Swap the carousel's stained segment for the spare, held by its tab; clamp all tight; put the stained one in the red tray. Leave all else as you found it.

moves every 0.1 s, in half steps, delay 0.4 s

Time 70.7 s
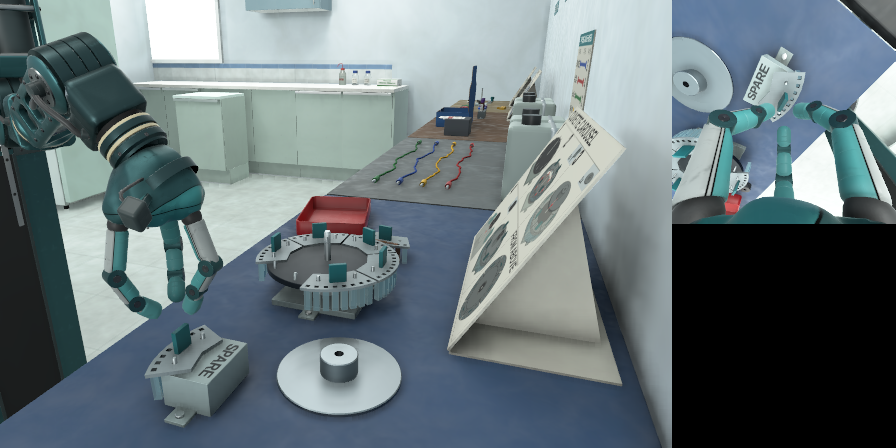C519 R456559370505600498407505535026t500479652i519511652m482511652e394516426

R501544502
R499544503t500501500i499500500m501500500
R498532501t500505500i496498500m503498500
R500518500
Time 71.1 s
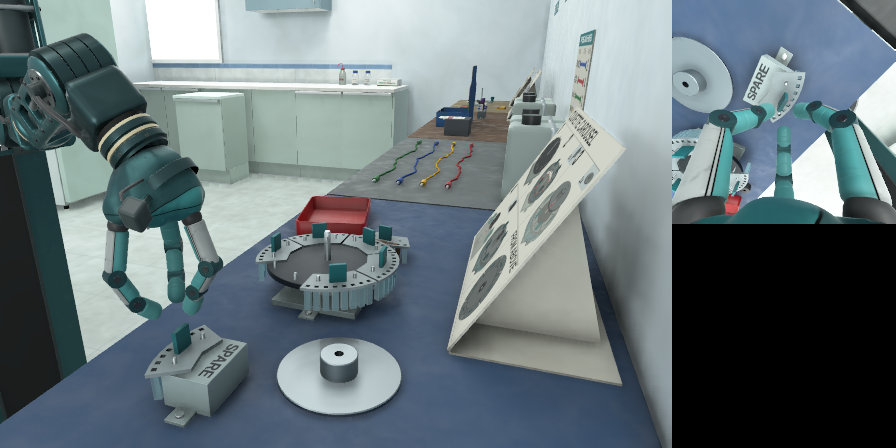C519 R456561370505600498407505535026t500479652i519511652m482511652e394516426

Rt500505500i496498500m503498500
Rt500505500i496498500m504498500
Rt500505500i496498500
Rt500505500i496498500m504498500
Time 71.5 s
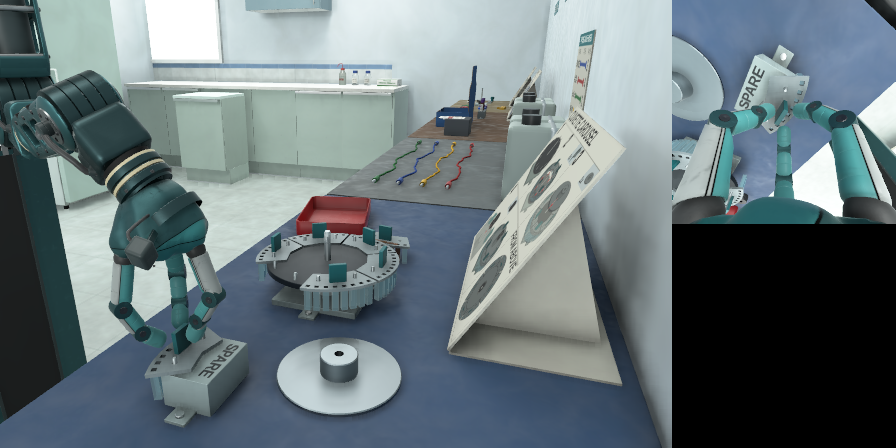C519 R456569370505600498407505535022t500481652i517510652m483510652e393517427

Rt500499500i496498500m504498500
Ri496498500m504498500
Ri495497500m504498500
Ri495497500m504497500
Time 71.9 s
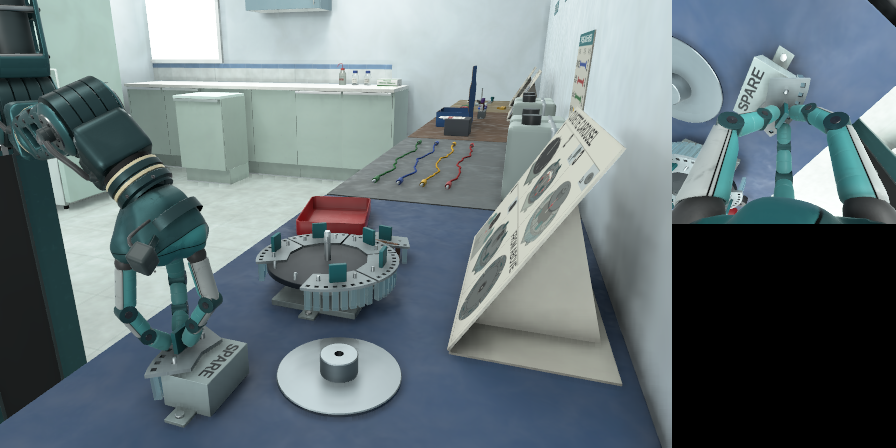C519 R456569370505600498407505535013t500486653i513507652m487508652e393517427

Ri495497500m504497500
R500482500i499499500m505497500
R500460500t500505498i495497497m504498498
R506442506500494500500t500515493i483490488m516491489
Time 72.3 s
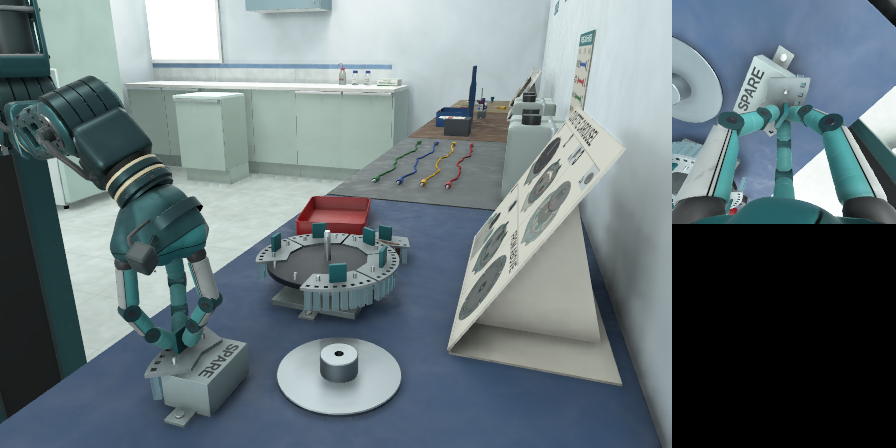C519 R456569370505600498407505535008t500484653i509505653m490505653e393517427

R511438515500486500500t500524486i472484477m526485477
R519446533501476502500t500527483i469482471m530483472
R528460549499466503500i470482473m529483474
R534474554499462503500
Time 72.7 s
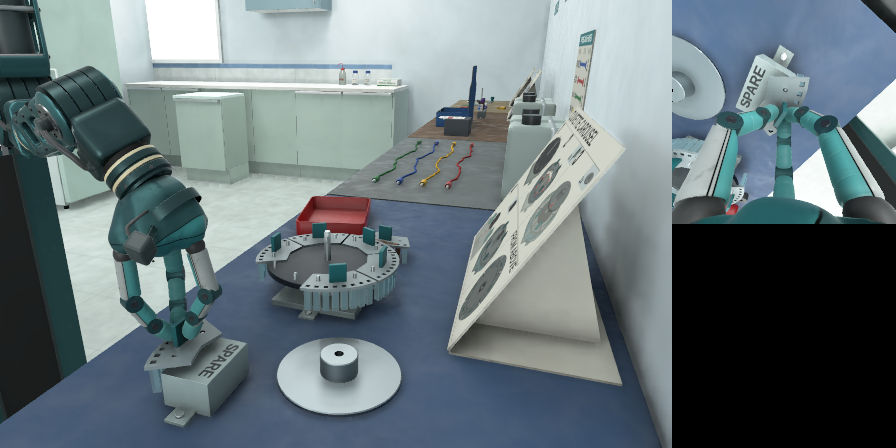C519 R456564371505600498406506535005t500484653i507504653m493504653e393517427

R534482554501460502500
R529488550501460502500
R527490547501460502500
R525494543501462502500
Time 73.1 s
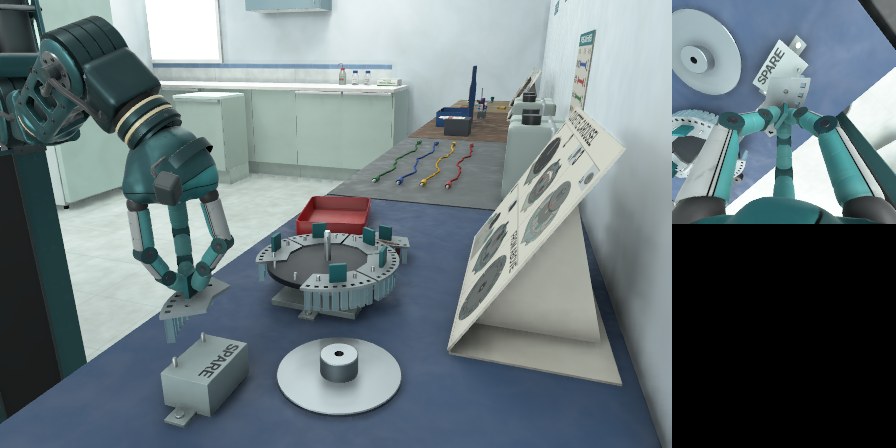C519 R461554378504600498401505516001t500487652i505503652m495503651e395516426

R527496542503462501500t500525485
R528496544503462501500
R528498549502460499500
R530502552500460500500
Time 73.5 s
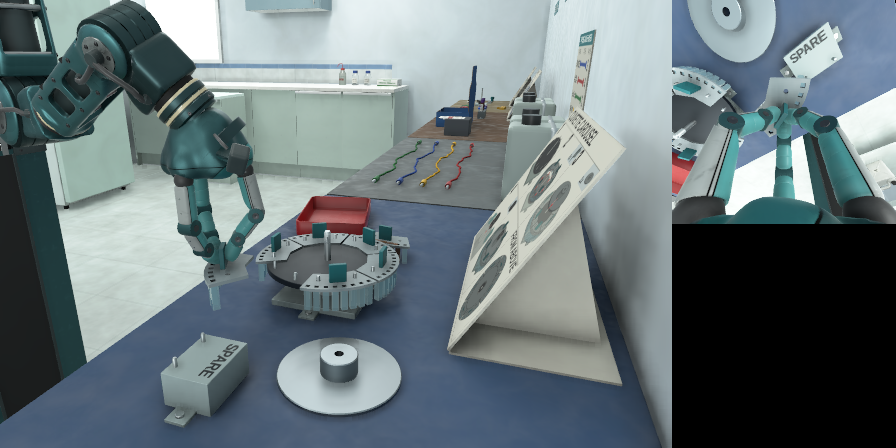C519 R467552388503600499401503488001t500487652i505503652m495503651e398516425

R532506555501460502500
R532516555501462502500
R533530553502466499500
R521540536502476499500
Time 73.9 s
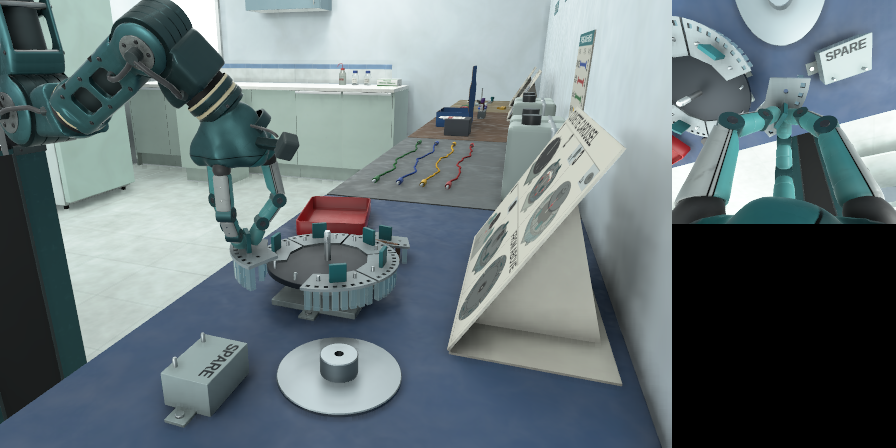C519 R472551398503600500408503461001t500487652i505503652m495503651e402516424

R509542516
R501530502
hold
hold
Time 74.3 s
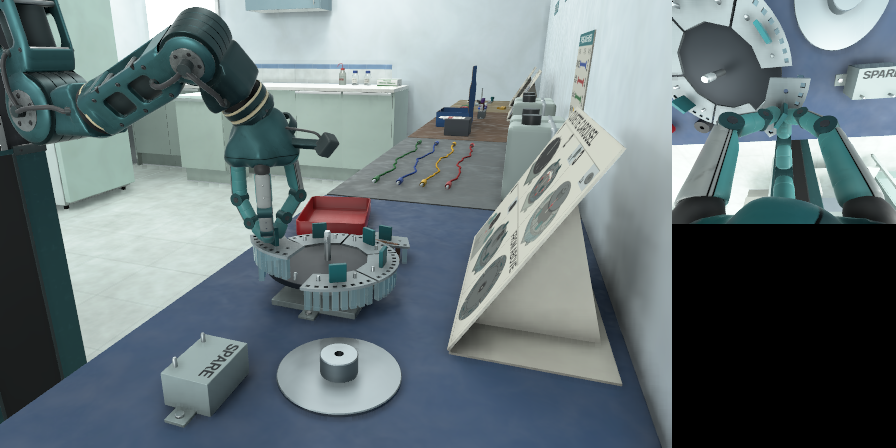C519 R479556409502600501421502438001t500487652i505503652m495503651e406515424

hold
R500506500
R497512499500498500500
R497516499
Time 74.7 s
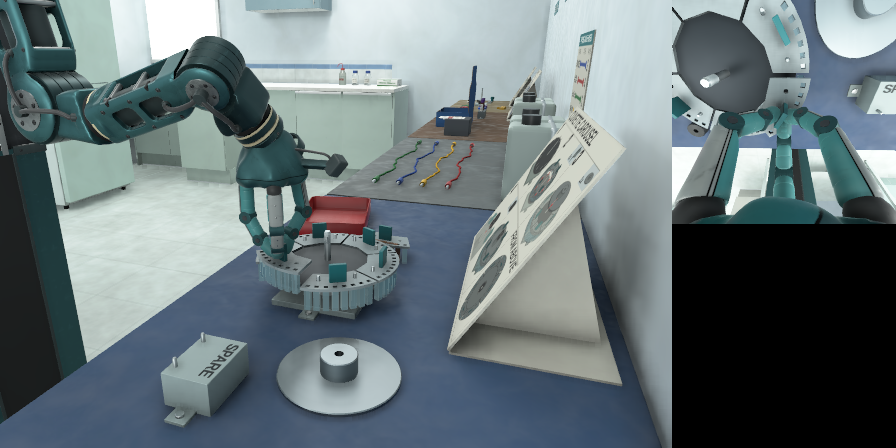C519 R480561410502600501423502437001t500487652i505503652m495503651e405515424

R499514498
R500516500
R500516500
R500510500
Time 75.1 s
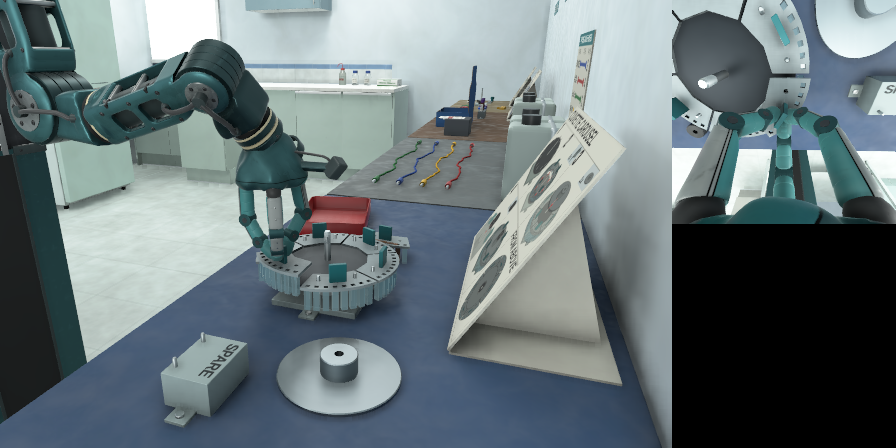C519 R479562410502600502423502436001t500487652i505503652m495503651e405515424

hold
hold
R500502500t500519489i476486481m523487482
Rt500507497i491495495m508495495
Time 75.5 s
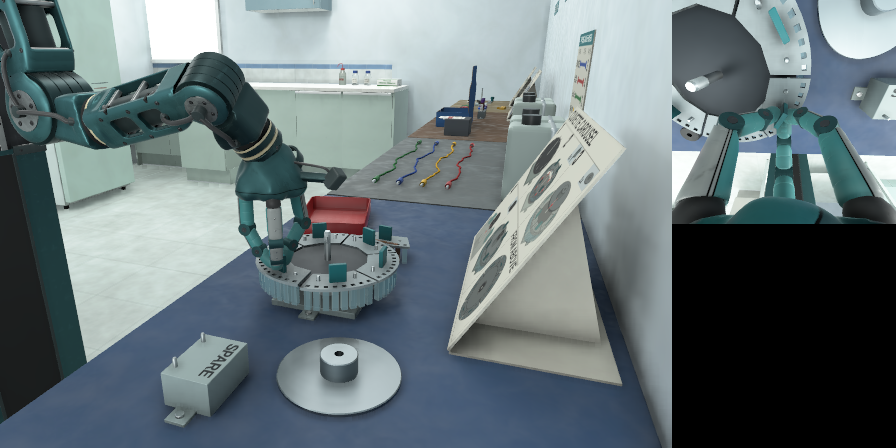C519 R479565410502600502423503436001t500487652i505503652m495503651e404515424

R500502500t500499500i501500500m499500500
Rt500499500
Rt500499500i501501500m499501500
Rt500499499i502501499m498501499
Rt500495500i506504500m494504500
Rt500490500i512507500m488507500
Ri512507500
Rt500497500i507504500m493504501
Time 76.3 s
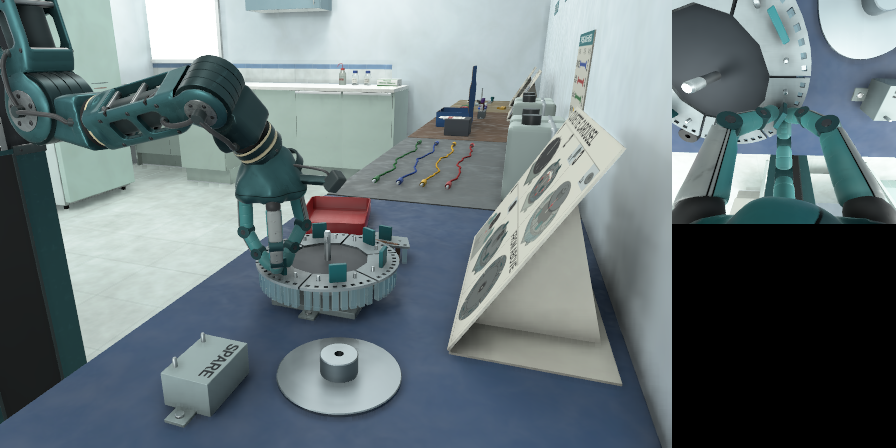C519 R479566410502600501423503436006t500484653i508504652m492504652e404515424

Rt500503500m498501501
hold
hold
R500498500t500498500i502501501m498501500
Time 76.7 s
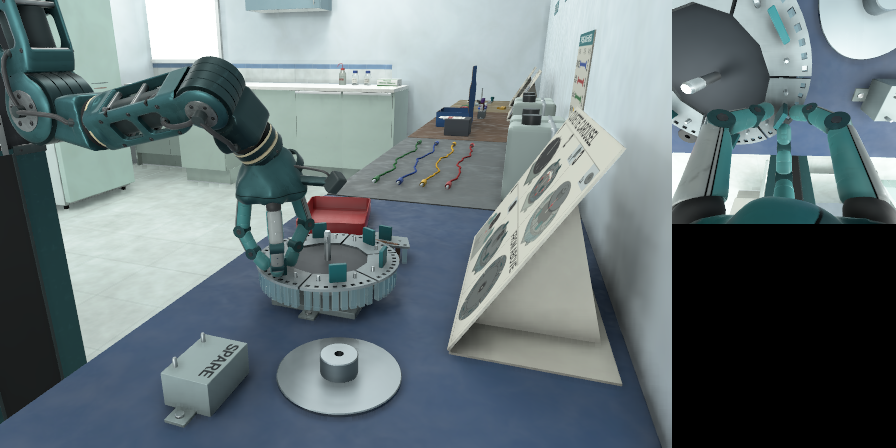C519 R479566410502600501423502436028t500475652i518510652m482510652e404515424

R500480500
R500462500t500497500m497502500
R505452493498502492500t500493500i506504500m493504500
R509454483495504484500t500488500i511506500m489506500
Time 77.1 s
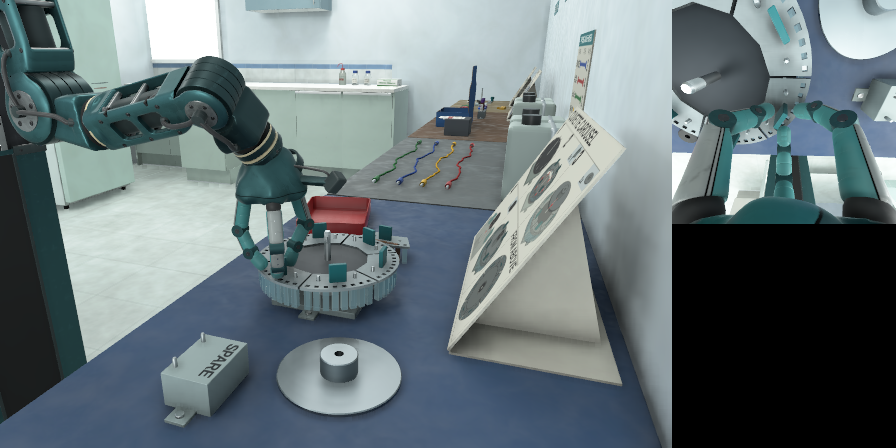C519 R479566410502600501423503436027t500478652i519511652m482511653e404515424

R516468468491506475500t500487500i512507500m488507500
R523484452489508472500m492505500
R531498438489512469500
R539508427490514474500
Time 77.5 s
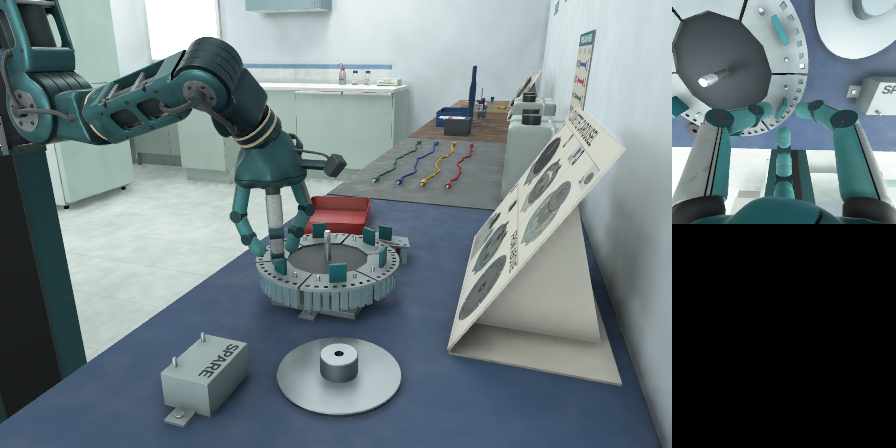C519 R480558409506600500423505437037t500473652i523513653m477513653e404515424

R545516419494516485500
R551522416499518498500
R549526421505518513500
R544530428511514524500
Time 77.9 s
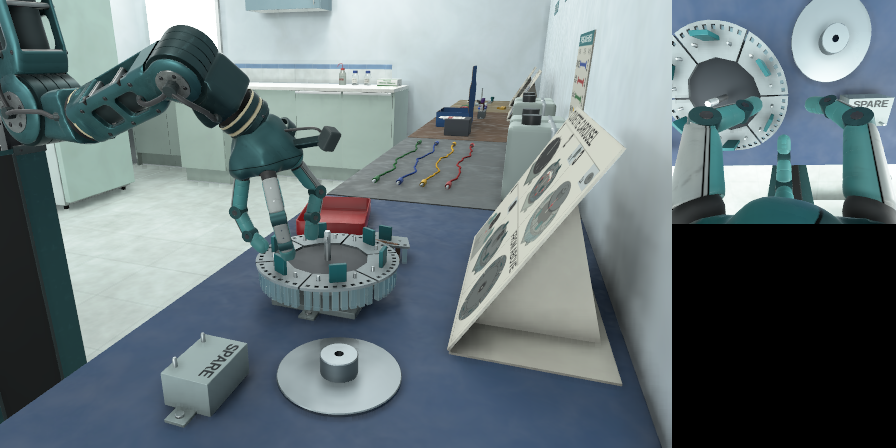C519 R486555398525596492421516441060t500462652i533519653m467519653e401516424

R536530442514510529500
R527532455514508529500
R518532471511506524500
R510532485508504518500
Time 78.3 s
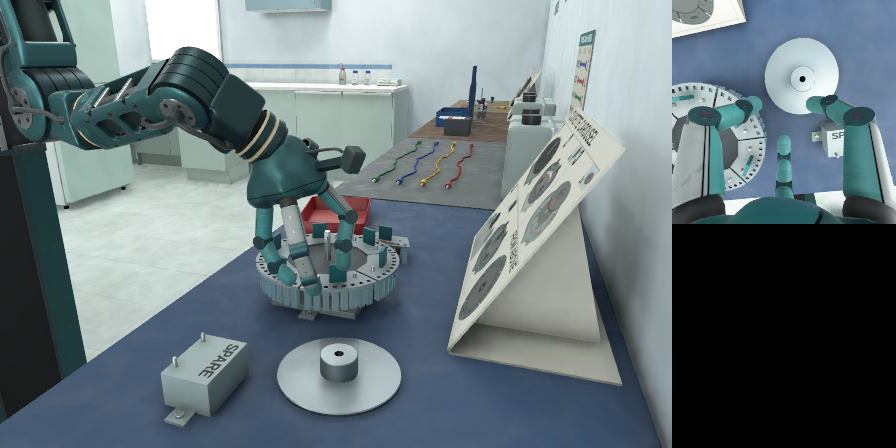C519 R496560381522597490414514452060t500462652i533519653m467519653e416511413

R501522495
hold
hold
hold
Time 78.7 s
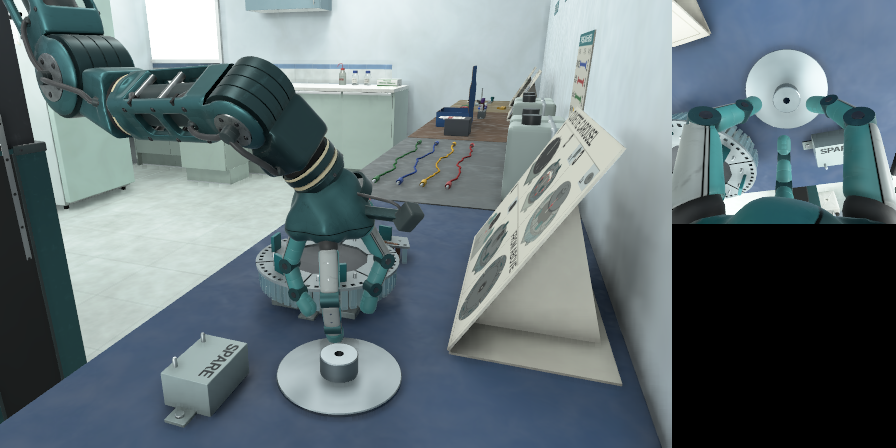C519 R500567373503600499410502457060t500462652i533519653m467519653e430501403

R498520501
R500540500
R500548500
R500542500t500503500i497498500m503498500
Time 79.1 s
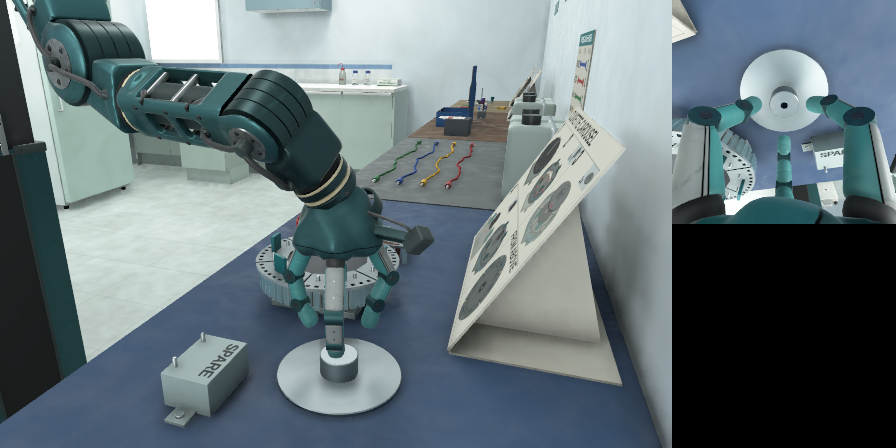C519 R500569373500600500410500457060t500462652i533519653m467519653e431501402

R500528500t500505500i495497500m505497500
R500514500t500505500
Rt500505500i495497500m505497500
Rt500505500i495497500m505497500
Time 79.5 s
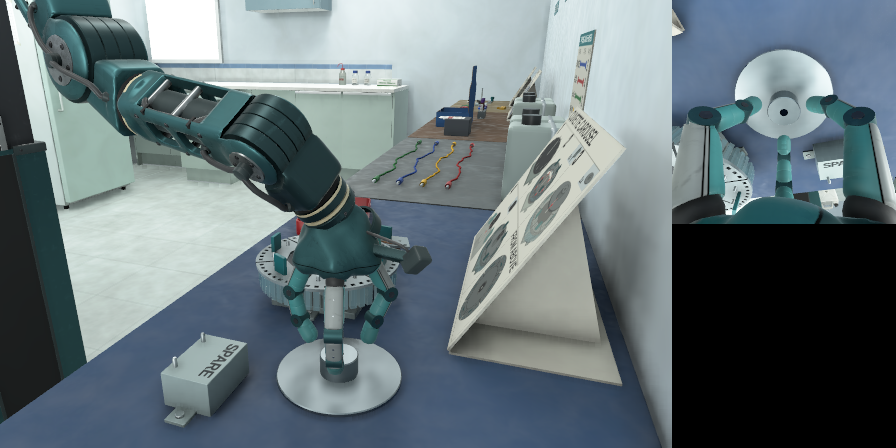C519 R500577373500600500410500457060t500462652i533519653m467519653e433499401

Rt500505500i495497500m505497500
Rt500505500i495497500m505497500
Rt500505500i499499500m505497500
Rt500499500m505497500
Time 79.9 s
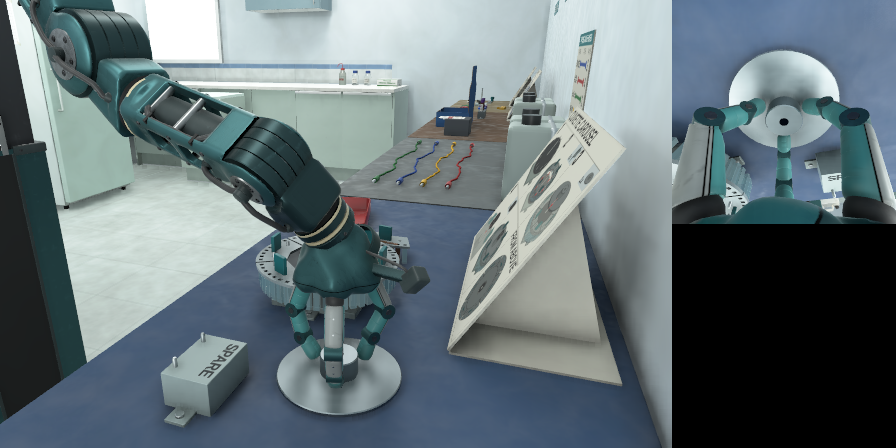C519 R500580373500600500410500457048t500468652i528516653m472516653e433498400

Rt500506498i490494496m508496497
R500502500t500517493i476486488m520488489
Rt500524490i470483484m526485484
Rt500522490
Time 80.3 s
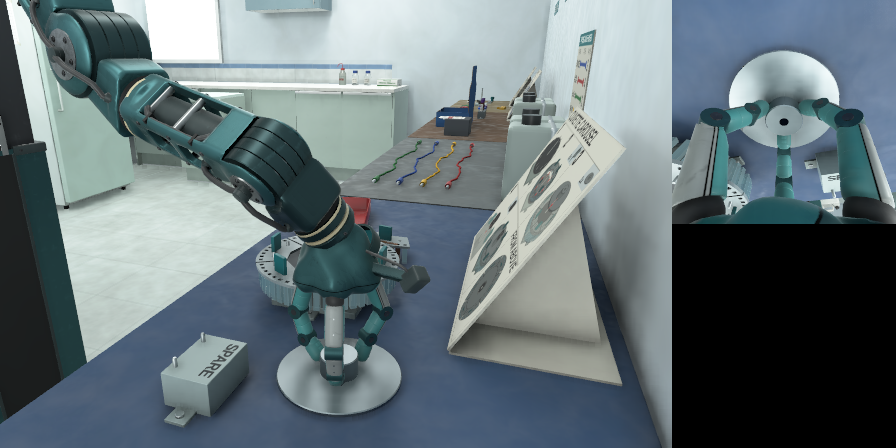C519 R500579373500600500410500457040t500471653i526515653m477513653e433498400

R500496500t500524488i469482481m528484482
R501474502t500527486i466480478m531482479
R501448502500498500500t500529485i463478475m534480476
R502418508500492500500i463478475
R498396517500488500500t500526487i466480478m531482479
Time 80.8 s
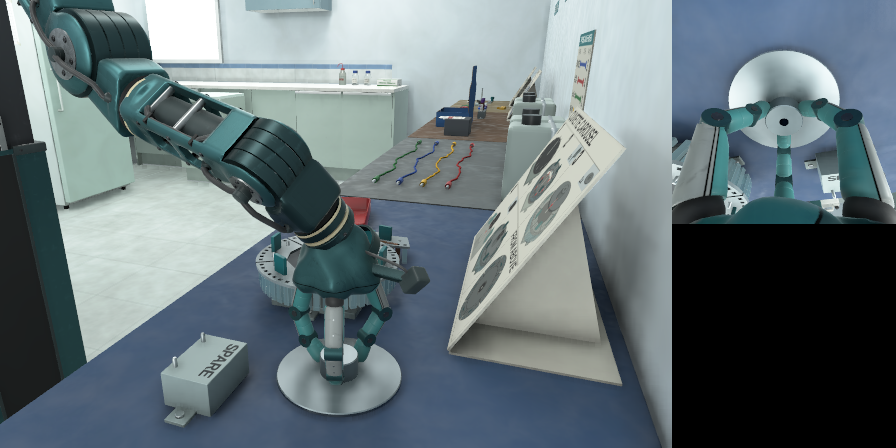C519 R500580373500600500410500457036t500473652i524514653m479512652e433498400

R498390533500484500500t500529485i464479475m534481476
R496396549501482502500i464478475
R496410569501480502500
R496424585500478500500
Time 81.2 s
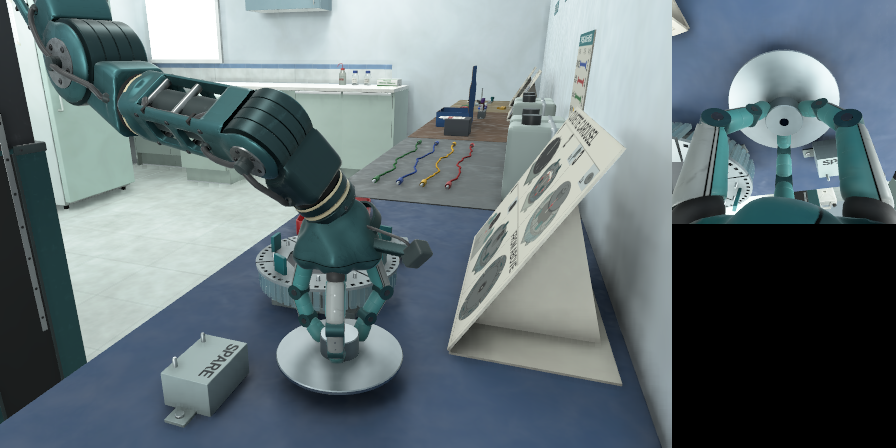C519 R500568374500600500411500454036t500473652i524514652m479512652e430502403

R493446601501478502500
R493464608501478502500
R492486615501478502500
R494502614500480500500
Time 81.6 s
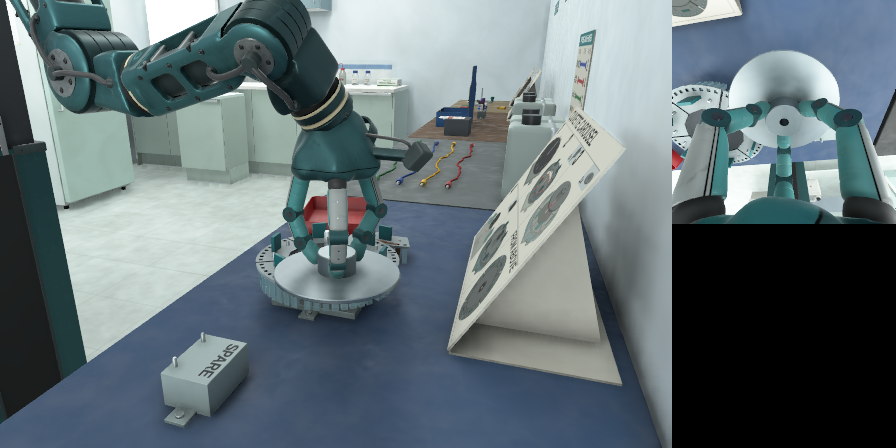C519 R499548385500600500418500443036t500473652i524514652m479512652e429504409

R493524608500482500500
R494540594502486499500
R495548560503490501500
R496544530
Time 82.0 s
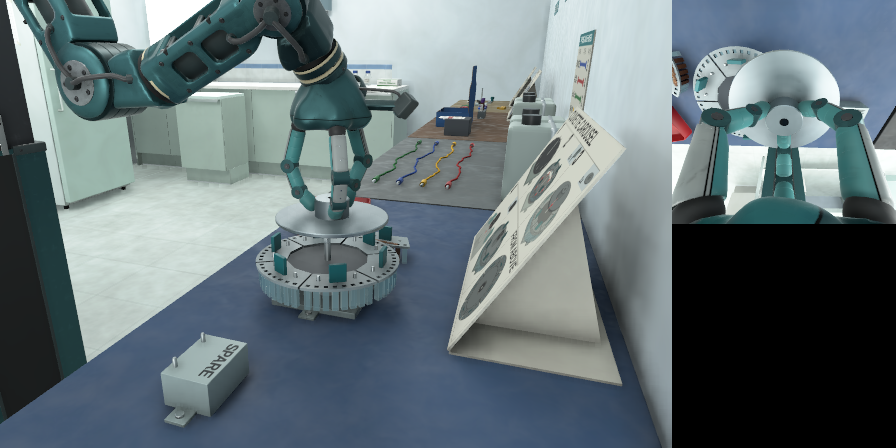C519 R498542407500600500428500431036t500473652i524514652m479512652e427507418

R498526508500498500500
hold
R502498499
hold
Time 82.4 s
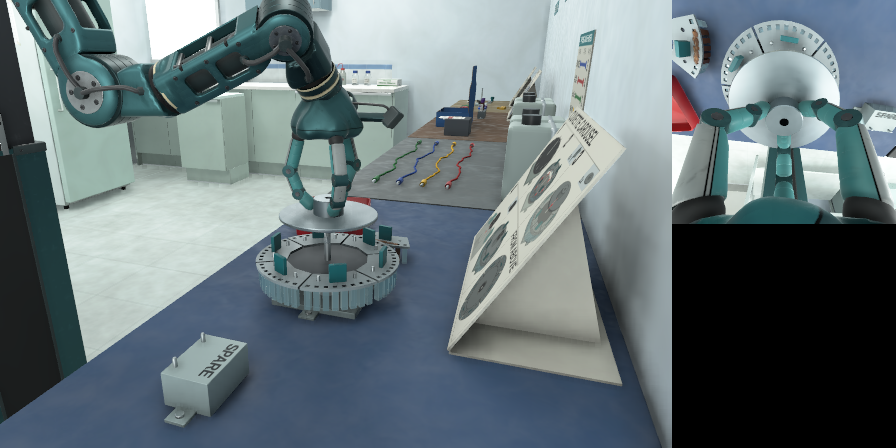C519 R497550424500600500434499425036t500473652i524514652m479512652e423510424

R500498500
R499504498
R497512499
R497516499
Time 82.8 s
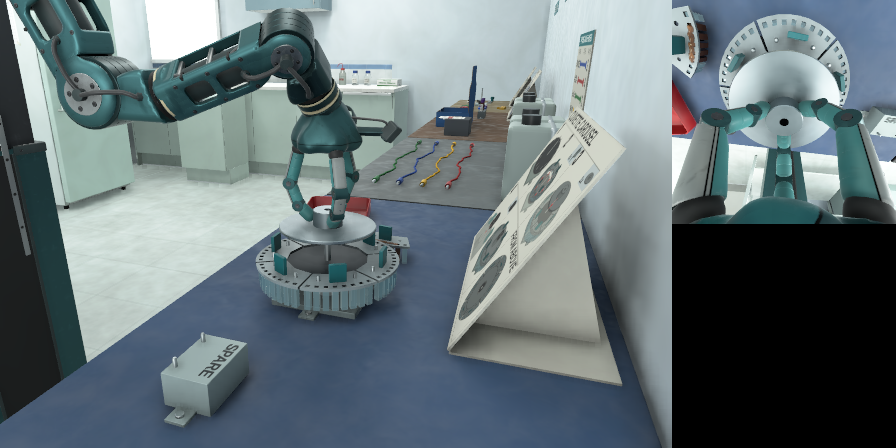C519 R497553424500600500435499424036t500473652i524514652m479512652e422510424

R498516501i464478475
Ri464478475
Ri464478475
R500498500i464478475
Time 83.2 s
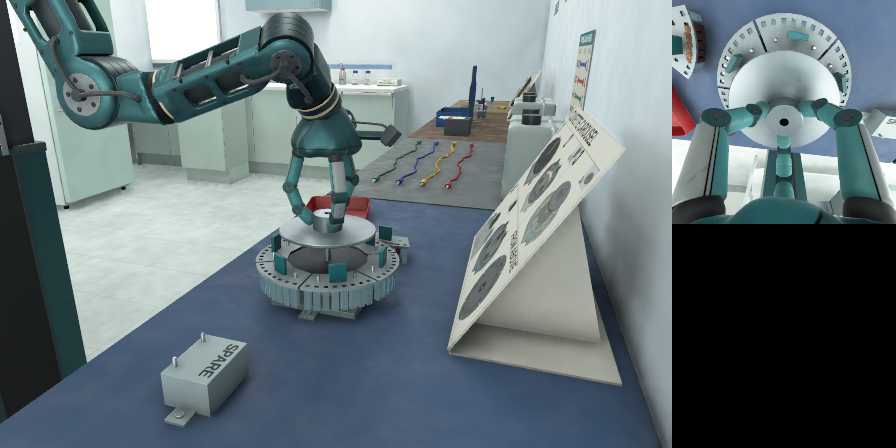C519 R497555424500600500435500424036t500473652i524514652m479512652e422510424

Ri464478475
R500500500i464478475
R498514501i464478475
R498530501i464478475m534481475
R498536501i464478475
R500534500t500522489i472482483m527485483
